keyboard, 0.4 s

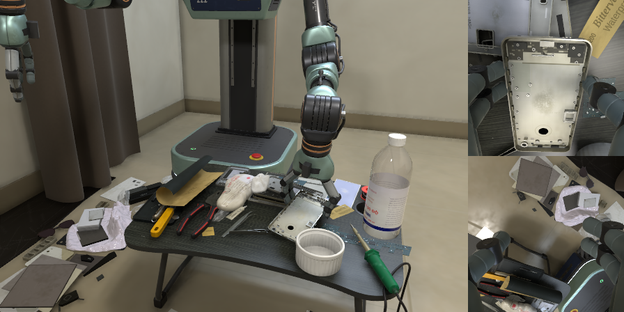R -448 153 758, -15 97 16, -30 -20 93, 73, tips 0 -46 146, 12 45 147, -12 45 147. L 170 423 726, 0 98 19, 80 11 -59, 76, tips 0 46 145, 12 -47 146, -12 -46 146. Camera 727, 0 38 92, 100 0 0

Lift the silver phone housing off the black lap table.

L> r12 w1 x15
